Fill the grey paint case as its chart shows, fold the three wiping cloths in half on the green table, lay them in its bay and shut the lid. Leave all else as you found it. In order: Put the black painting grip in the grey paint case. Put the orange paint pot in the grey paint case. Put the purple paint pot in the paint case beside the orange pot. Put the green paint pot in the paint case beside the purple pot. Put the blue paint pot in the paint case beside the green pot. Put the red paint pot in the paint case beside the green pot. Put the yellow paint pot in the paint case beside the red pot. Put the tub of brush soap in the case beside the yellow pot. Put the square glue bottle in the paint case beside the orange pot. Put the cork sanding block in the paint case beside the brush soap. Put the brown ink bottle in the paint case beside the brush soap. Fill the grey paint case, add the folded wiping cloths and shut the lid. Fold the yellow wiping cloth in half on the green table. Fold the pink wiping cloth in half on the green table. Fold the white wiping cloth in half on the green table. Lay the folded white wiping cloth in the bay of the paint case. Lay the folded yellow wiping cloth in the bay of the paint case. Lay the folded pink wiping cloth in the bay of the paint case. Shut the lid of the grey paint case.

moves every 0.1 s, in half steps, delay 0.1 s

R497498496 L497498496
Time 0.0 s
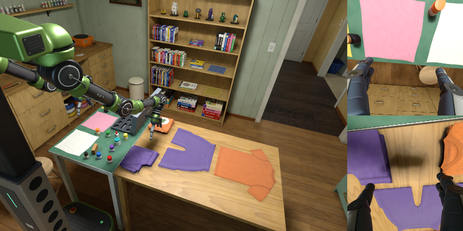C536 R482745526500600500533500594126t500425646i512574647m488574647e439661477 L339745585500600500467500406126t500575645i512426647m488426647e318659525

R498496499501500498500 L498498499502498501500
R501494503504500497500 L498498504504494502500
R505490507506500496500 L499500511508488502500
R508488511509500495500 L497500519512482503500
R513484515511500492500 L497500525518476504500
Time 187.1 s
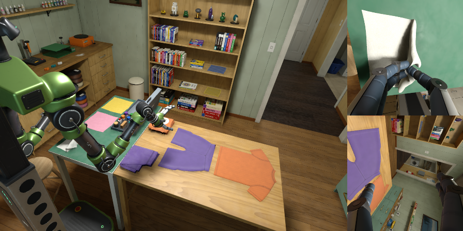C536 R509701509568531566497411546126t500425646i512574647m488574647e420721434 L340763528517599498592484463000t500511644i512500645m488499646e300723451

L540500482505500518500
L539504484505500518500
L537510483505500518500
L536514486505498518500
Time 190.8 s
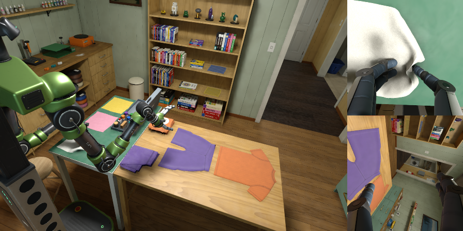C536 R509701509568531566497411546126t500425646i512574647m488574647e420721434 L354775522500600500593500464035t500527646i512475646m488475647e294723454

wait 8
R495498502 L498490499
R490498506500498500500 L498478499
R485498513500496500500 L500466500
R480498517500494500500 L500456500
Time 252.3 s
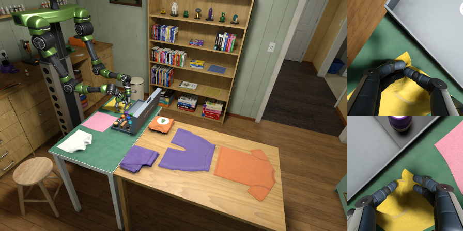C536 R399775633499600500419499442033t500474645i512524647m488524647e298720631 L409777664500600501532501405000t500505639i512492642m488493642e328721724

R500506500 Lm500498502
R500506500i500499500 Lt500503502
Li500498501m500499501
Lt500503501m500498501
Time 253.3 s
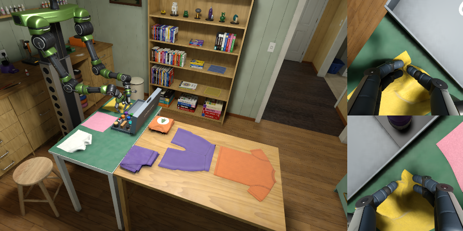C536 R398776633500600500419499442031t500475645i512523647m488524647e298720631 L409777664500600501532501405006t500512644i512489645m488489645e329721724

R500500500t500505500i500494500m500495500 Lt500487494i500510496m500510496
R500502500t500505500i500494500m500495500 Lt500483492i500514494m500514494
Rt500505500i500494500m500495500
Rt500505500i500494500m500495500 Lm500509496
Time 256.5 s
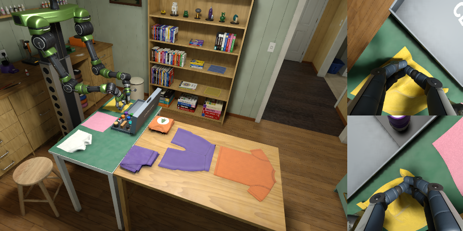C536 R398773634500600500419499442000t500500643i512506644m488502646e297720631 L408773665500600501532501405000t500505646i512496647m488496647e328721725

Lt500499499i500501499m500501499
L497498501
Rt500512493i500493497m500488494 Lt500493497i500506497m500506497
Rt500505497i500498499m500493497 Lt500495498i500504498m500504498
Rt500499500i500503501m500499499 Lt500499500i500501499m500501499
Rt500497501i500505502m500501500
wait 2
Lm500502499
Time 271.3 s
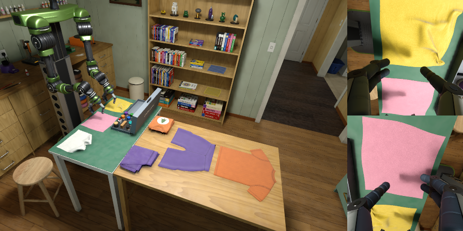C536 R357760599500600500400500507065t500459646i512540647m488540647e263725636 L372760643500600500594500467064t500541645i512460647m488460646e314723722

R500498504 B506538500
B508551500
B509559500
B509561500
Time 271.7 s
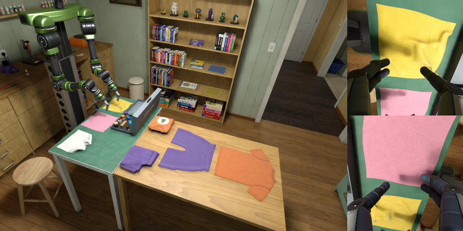C536 R365760614500600500400500507065t500459646i512540647m488540647e270725648 L380760657500600500594500467064t500541645i512460647m488460646e320723734

B509557499
B507548499
B505536500
B503520500
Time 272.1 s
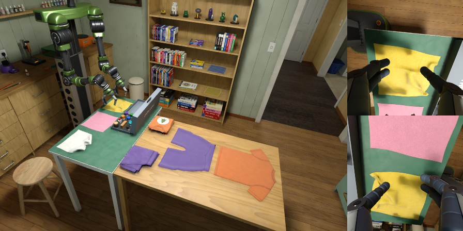C536 R375760634500600500400500508065t500459646i512540647m488540647e281725669 L391760678500600500594500467064t500541645i512460647m488460646e332723755

hold
hold
hold
hold
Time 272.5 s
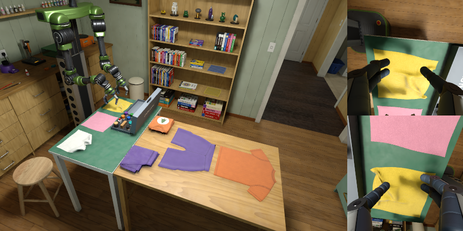C536 R377760636500600500400500508065t500459646i512540647m488540647e283725673 L392760680500600500594500467064t500541645i512460647m488460646e334723759

hold
L501500507
hold
hold
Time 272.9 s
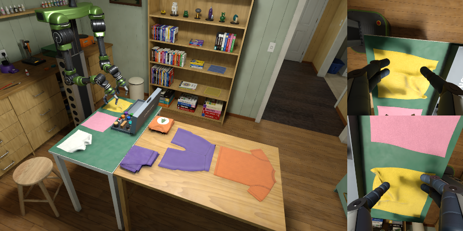C536 R377760636500600500400500508065t500459646i512540647m488540647e283725673 L392760680500600500594500467064t500541645i512460647m488460646e334723759

hold
R499508502 L498508499500502500500
R504516506 L501516498
R507528508 L504528497500504500500
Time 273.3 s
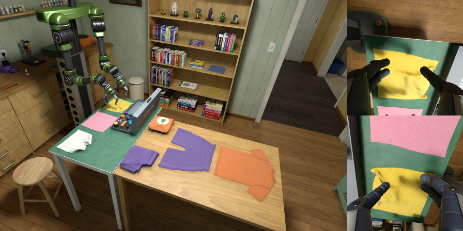C536 R377761636500600500400500508065t500459646i512540647m488540647e283725673 L392761679500600500594500466064t500541645i512460647m488460646e334723759

R509534509500502500500 L504534495500506500500
R509540509 L505540494499506502500
R511544510 L504542493499508502500
R509544509499502502500 L504544493
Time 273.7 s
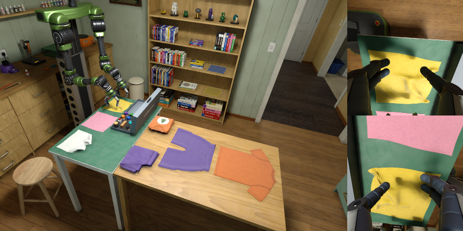C536 R378766637500600500400500508065t500459646i512540647m488540647e283725673 L393766678500600500593500464064t500541645i512460647m488460646e334723759

R507542508 L503540495500506500500
R505536507 L502536496500504500500
R504530506 L501532498
R503524504 L500526500
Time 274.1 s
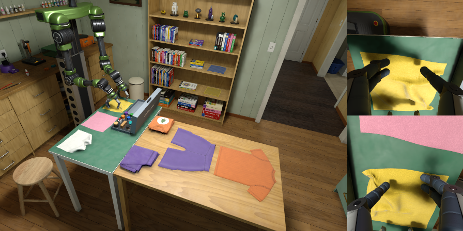C536 R379772638499600500400499509065t500459646i512540647m488540647e283725673 L393772677499600501592501461064t500541645i512460647m488460646e334723759

R499520502 L500520500
R499514502 L499514502
R499510502 L499510502
R499508502 L497508501
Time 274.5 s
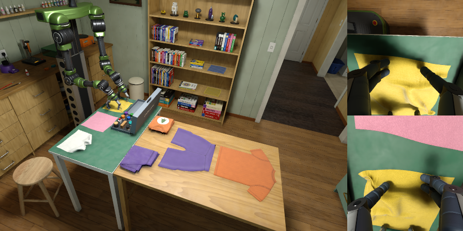C536 R380776638499600500400499509065t500459646i512540647m488540647e283725673 L393775677499600501592501461064t500541645i512460647m488460646e334723759

R499506502 L497506501
hold
hold
Rm500499499
hold
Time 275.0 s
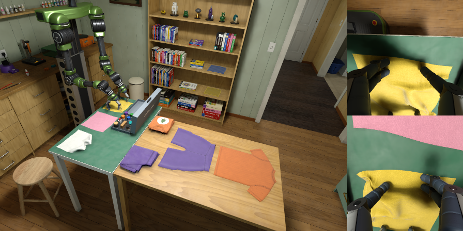C536 R380777639499600500400499509064t500459646i512540647m488539646e283725673 L393777677499600500592501461064t500541645i512460647m488460646e334723759

hold
Rt500508500i500491500m500492500 Lt500492500i500508500m500508500
Rt500512500i500488500m500488500 Lt500488500i500512500m500512500
Rt500512500i500488500m500488500 Lt500488500i500512500m500512500
Rt500501500i500499500m500499500 Lt500499500i500501500m500501500
Rt500510498i500492499m500493499 Lt500490498i500507499m500506499
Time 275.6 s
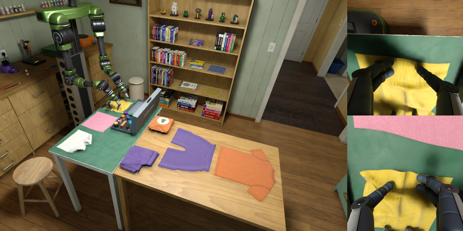C536 R380776638499600500400499509046t500467646i512532647m488529646e283725673 L393776677499600500592501461045t500532646i512469647m488471646e334723759

Rt500519495i500486497m500487497 Lt500482495i500513497m500513497
Rt500523492i500481495m500483495 Lt500477493i500518496m500517496
Rt500518494i500482495m500485496 Lt500482494i500516496m500515496
Rt500508498i500491498m500492499 Lt500510504i500495502m500494502
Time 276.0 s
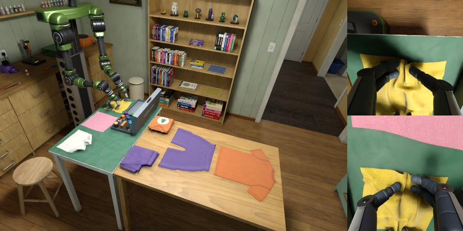C536 R380777639499600500400499509013t500487640i512518644m488515643e283725673 L393777677499600501592501461013t500513640i512483644m488483643e334723759

Rt500499503i500499502m500499502 Lm500489504
Rt500495505 L499498502
Rt500494504i500502502m500502502 Li500495501m500496501
Lt500504501
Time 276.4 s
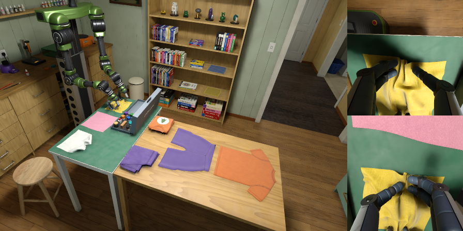C536 R380777639499600500400499509009t500487643i512514644m488512644e283725673 L393777677499600500592501461031t500524645i512476646m488476646e334723759

Ri500501501m500501501 L499500502
Rt500498501i500502501m500501501 Lt500504501
Rt500498501m500502501
Rt500498501
Lt500504501
Rt500502500i500499500m500498500 Lt500497501i500504500m500504500
Rt500510496i500492498m500492497 Lt500496500
Rt500519491i500485494m500485494 Lt500495500i500504500m500504500
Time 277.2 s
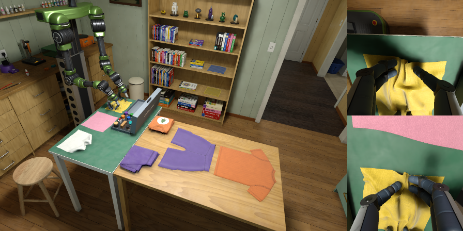C536 R380777639499600500400499509012t500485644i512515645m488513646e283725673 L393776677499600500592501461031t500525646i512477646m488477646e334723759

Rt500521489i500482493m500483493 Lt500494500i500504500m500504500
Rm500487495 Li500504500m500504500
Rt500511494i500488495m500490496 Lt500494500i500504500m500504500
Rt500511495i500488495m500490496 Lt500494499i500504500m500504500
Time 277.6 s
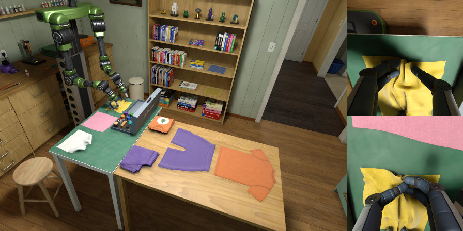C536 R380777638499600500400499509000t500498639i512507643m488503642e283725673 L393776677500600500592501461023t500521646i512481646m488481646e334723759

Ri500488495 Lt500494499i500504500m500504500
Lt500494499i500504500m500504500
Rt500512494i500487494m500489495 Lt500495500i500504500m500505500
Rm500488495 Lt500496500i500505500m500505500
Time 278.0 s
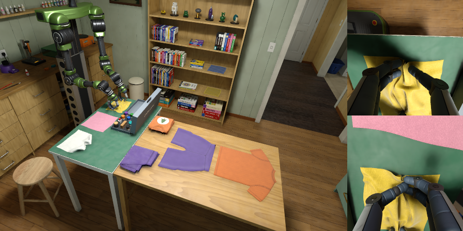C536 R380777638499600500400499509000t500498639i512506644m488503643e283725673 L393777677499600500592501461013t500515645i512485646m488486646e334723759

Ri500486494 Lt500496500i500505500m500505500
Rt500512493i500486493 L500500500t500495500i500505500m500505500
Rt500513493m500488494 Lt500495500i500501500m500505500
Ri500486493 Lt500495500m500505500
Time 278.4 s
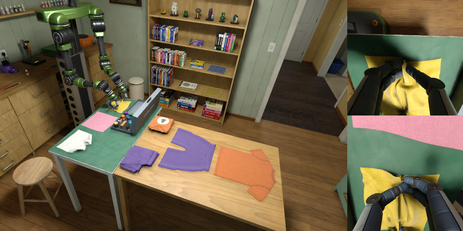C536 R380777639499600500400499509000t500498640i512505644m488502643e283725673 L393776677499600501592501461003t500509645i512486647m488491647e334723759

Lt500495500m500506500
Rm500487494 Lt500494499m500504499
Lt500496498i500504498
Rt500513493 Lt500487493i500512495m500513494
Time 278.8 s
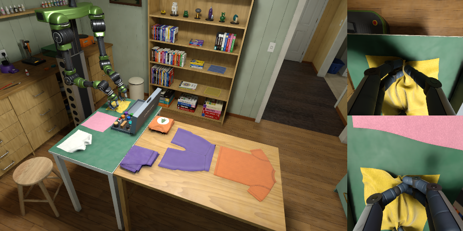C536 R380777639499600500400499509000t500499640i512503644m488503644e283725673 L393776677499600500592501461000t500506646i512486647m488492648e334723759

Rt500514493 Lt500478487i500519492m500520490
Lt500474484i500521491m500524488
Rt500514492i500487493m500486493 Lm500523488
hold
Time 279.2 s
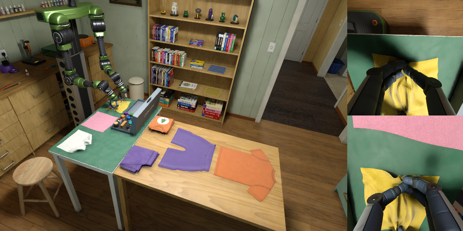C536 R380777639499600500400499509000t500499640i512503644m488503644e283725673 L393776677499600500592501461000t500504645i512493645m488493647e334723759

hold
hold
Rt500514492
hold
hold
hold
hold
R499502502
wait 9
R497498501 L499498502
R497494501 L499494502
R496486503 L497488501
R496480503 L496482503
R495476502 L496478503
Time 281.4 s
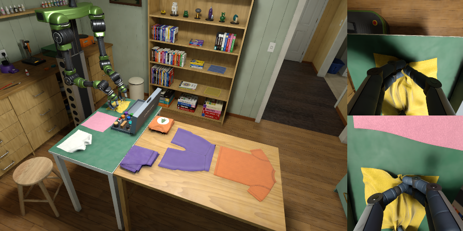C536 R380776639499600500400499509000t500500640i512503644m488502644e283725673 L393776677499600500592501461000t500504645i512493645m488493647e334723759

R495476502 L496476503
R495478502 L496478503
R496482503 L496480503
hold
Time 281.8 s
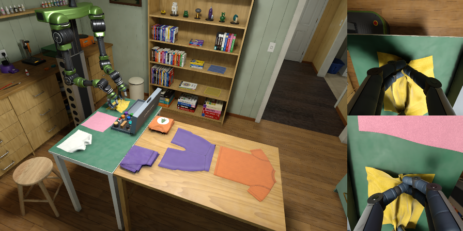C536 R379772639499600500400499509000t500500640i512503644m488502644e283725673 L393772677499600500592501461000t500504645i512493645m488493647e334723759

R499492502
hold
hold
hold
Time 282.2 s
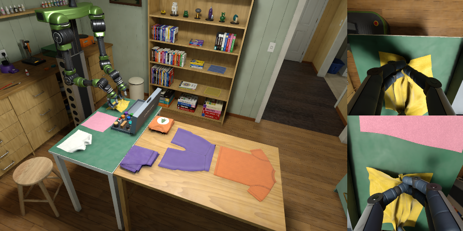C536 R379771639499600500400499509000t500500640i512503644m488502644e283725673 L392771677499600501592501461000t500504645i512493645m488493647e334723759

R497492501 L497492501
R496484503 L496484503
R494474504 L495474502
R491468505 L492468503
R489462504 L491464505
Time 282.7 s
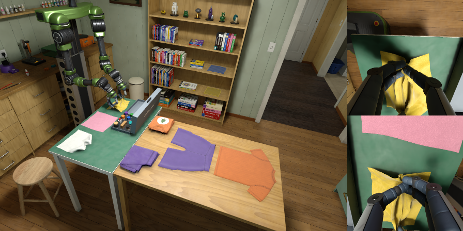C536 R379769639499600500400499509000t500500640i512503644m488502644e282725673 L392769678499600500592501461000t500504645i512493645m488493647e334723759

R489460504 L491460505
R488460505 L488460505
R486460506 L486460506
R481462506 L482462509
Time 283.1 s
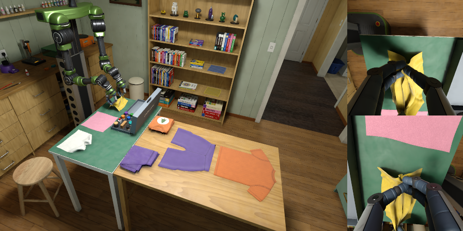C536 R377763639499600500400499509000t500500640i512503644m488502644e282725673 L391763678499600500592501461000t500504645i512493645m488493647e334723759

R478464509 L478466509
R473468509 L475468510
R470470512 L471470510
R468472511 L470470512
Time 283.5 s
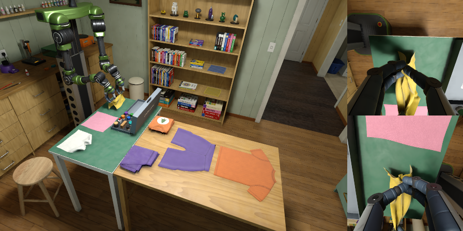C536 R374758640499600500400499509000t500500640i512503644m488502644e280724674 L388758679499600500592501461000t500504645i512493645m488493647e333723760

R468472511 L467470513
R468472511 L469472514
R467472513 L467472513
R469472514 L469474514
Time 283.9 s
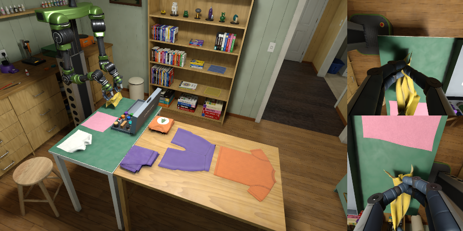C536 R369754642499600500400499509000t500500640i512503644m488502644e277724676 L383754681499600500592501461000t500504645i512493645m488493647e332724762

R470474512 L470474512
R472478511 L474478512
R478482509 L478480509
R486486506
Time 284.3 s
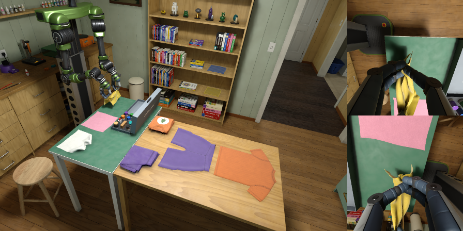C536 R365750643499600500400499509000t500500640i512503644m488502644e274723677 L379750682499600500592501461000t500504645i512493645m488493647e330724763

L491492505
hold
hold
hold
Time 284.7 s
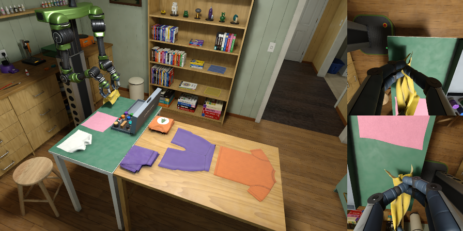C536 R364749644499600500400499509000t500500640i512503644m488502644e273723678 L377749683499600500592501461000t500504645i512493645m488493647e330724764

hold
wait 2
R500500500 L500500500
R510502498499500497500 L511502496499500497500
R523504494 L523504494
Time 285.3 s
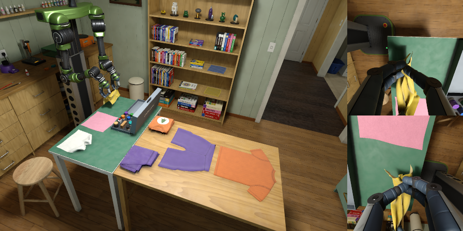C536 R364749644499600500400499509000t500500640i512503644m488502644e273723678 L377749683499600501592501461000t500504645i512493645m488493647e330724764

R537506487498500495500 L539506488498500495500
R550508484497500492500 L550508484497500492500
R559508480496500489500 L558508482496500489500
R563508480496500489500 L563508480495500488500
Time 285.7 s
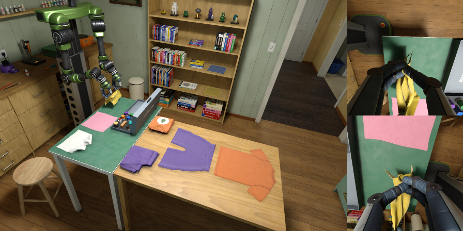C536 R368750642501600499400501509000t500500640i512503644m488502644e276724676 L382750681501600500592499461000t500504645i512493645m488493647e331724762

R564508478495500488500 L566510479495500488500
R564510478496500489500 L564512478496500489500
R562512479495500488500 L562512479496500489500
R555514483496500489500 L555514483496500489500
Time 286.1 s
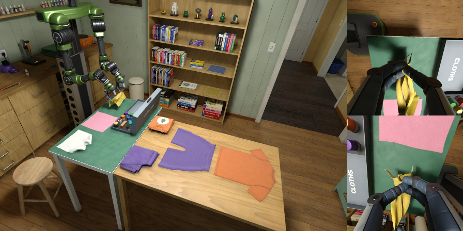C536 R378752639507600497401507509000t500500640i512503644m488502644e282725674 L392752678507600498592493461000t500504645i512493645m488493647e334723759

R542518487495500487500 L542518487495500487500
R529520492495500487500 L529520492495500487500
R511524496495500487500 L511524496495500487500
R497526501496500489500 L496528503496500489500
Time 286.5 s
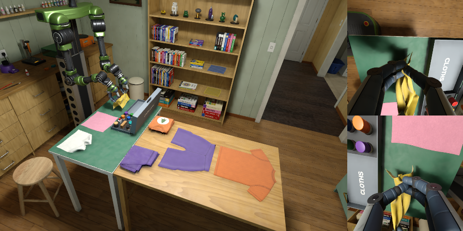C536 R386754636512599496401512509000t500500640i512503644m488502644e285725672 L400754675512599496591488461000t500504645i512493645m488493647e335723757

R487528505497500492500 L488528505495500491500
R480528508497500492500 L480528508496500494500
R478526509 L478526509
R475526510 L475524510499500497500
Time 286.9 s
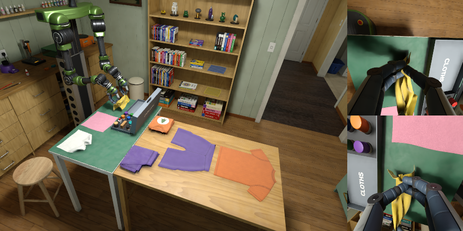C536 R386759636517598494402518508000t500500640i512503644m488502644e281725674 L399759675518598494590481461000t500504645i512493645m488493647e333723760

R472522511 L472524511
R470522512 L470522512
R470520512 L470520512
R467520513 L467520513
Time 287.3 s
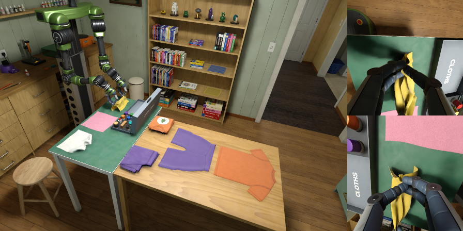C536 R382762637519598493402519508000t500500640i512503644m488502644e275724676 L396762677519598494590480461000t500504645i512493645m488493647e331724763

R467520513 L467520513
R466518515 L465518512
R464518514 L464518514
R464518514 L464518514
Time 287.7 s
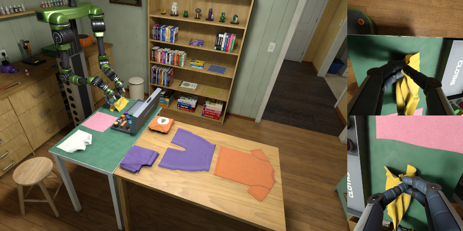C536 R377766639519598493402519508000t500500640i512503644m488502644e270723679 L391766678519598494590480461000t500504645i512493645m488493647e329724767

R465518512 L466518515
R465518512 L467518513
R467518513 L465518512
R467516513 L465516512
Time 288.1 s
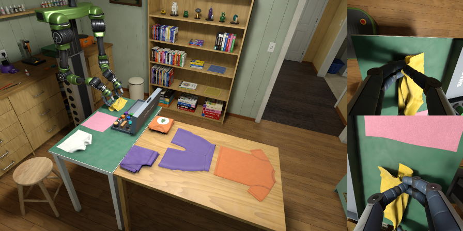C536 R372769641519598493402519508000t500500640i512503644m488502644e265721681 L386768680519598494590480461000t500504645i512493645m488493647e327725770

R467516513 L467516513
R468514511 L467514513
R467514513 L470514512
R470512512 L470512512
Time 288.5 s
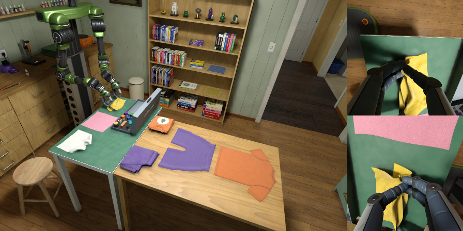C536 R367771643519598493402519508000t500500640i512503644m488502644e261720683 L381771682519598494590480461000t500504645i512493645m488493647e326725773

R470512512 L470512512
R472510511 L472512511
R473510509 L475510510
R479508507 L479508507
